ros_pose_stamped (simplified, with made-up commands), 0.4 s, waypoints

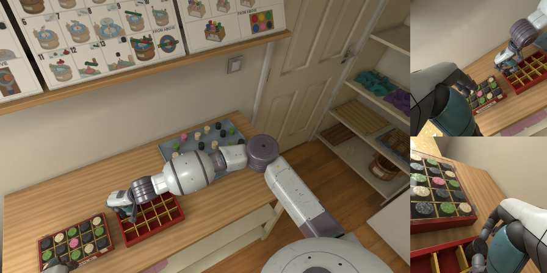R 731 311 52, 3 4 -100, 70 71 5, 15, tips 24 33 133, 26 82 135, 8 55 81. L 425 450 331, 0 -1 -100, -100 -1 0, 119, tips 21 14 152, 30 -130 154, 6 -130 154. Base. Camera 199 222 1024, 58 -32 -75, -47 -88 1
right_pose: {position: {x: 0.7309, y: 0.3115, z: 0.0520}, orientation: {x: 0.380, y: 0.925, z: 0.022, w: 0.006}}
right_gripper: {position: 0.0154}
right_thumb: {thumb_x: 0.0243, thumb_y: 0.0328, thumb_z: 0.1329}
right_index: {index_x: 0.0261, index_y: 0.0823, index_z: 0.1353}
right_middle: {middle_x: 0.0084, middle_y: 0.0549, middle_z: 0.0808}
left_pose: {position: {x: 0.4252, y: 0.4499, z: 0.3309}, orientation: {x: 0.710, y: -0.704, z: 0.006, w: 0.004}}
left_gripper: {position: 0.1190}
left_thumb: {thumb_x: 0.0215, thumb_y: 0.0137, thumb_z: 0.1519}
left_index: {index_x: 0.0299, index_y: -0.1296, index_z: 0.1536}
left_middle: {middle_x: 0.0058, middle_y: -0.1301, middle_z: 0.1545}
base: {forward: 0.0000, left: 0.0000, turn_left: 0.000}

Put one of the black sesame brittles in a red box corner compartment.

right_pose: {position: {x: 0.7312, y: 0.3112, z: 0.0365}, orientation: {x: 0.380, y: 0.925, z: 0.022, w: 0.006}}
right_gripper: {position: 0.0116}
right_thumb: {thumb_x: 0.0242, thumb_y: 0.0339, thumb_z: 0.1319}
right_index: {index_x: 0.0267, index_y: 0.0783, index_z: 0.1340}
right_middle: {middle_x: 0.0084, middle_y: 0.0550, middle_z: 0.0809}
left_pose: {position: {x: 0.4250, y: 0.4504, z: 0.3311}, orientation: {x: 0.710, y: -0.704, z: 0.006, w: 0.004}}
base: {forward: 0.0001, left: 0.0001, turn_left: 0.000}
